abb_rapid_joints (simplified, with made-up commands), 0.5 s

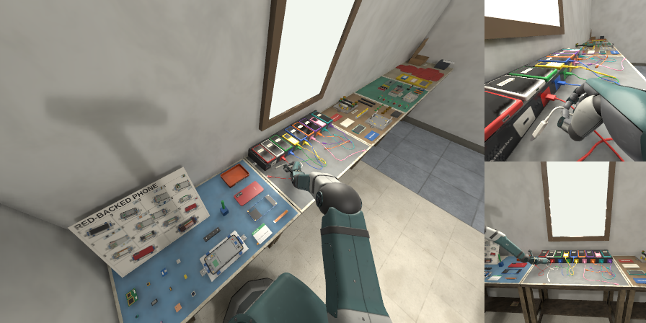R joints -44 70 74 -21 58, 580 556 38, -1 71 -71, 100 3 2, 0, tips 18 44 106, 19 58 108, 7 44 65. Torso joints 698. Base. Head 52 50. Camera -12 234 825, 40 51 -77, 79 -62 0
MoveAbsJ [-44.2,70.3,74.3,-21.0,58.1], v10, fine, tool0;
g_MoveTo 0.0;
Set_thumb [17.5,43.6,106.1];
Set_index [18.7,57.8,107.6];
Set_middle [6.7,44.3,65.1];
Set_torso [697.9];
Set_base [0.0,0.0,0.0];
Set_head [52.0,50.0];

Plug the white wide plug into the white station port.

MoveAbsJ [-43.6,70.0,80.9,-27.4,58.2], v80, fine, tool0;
Set_thumb [17.5,45.8,104.8];
Set_index [18.8,56.3,106.6];
Set_middle [6.6,43.8,67.2];
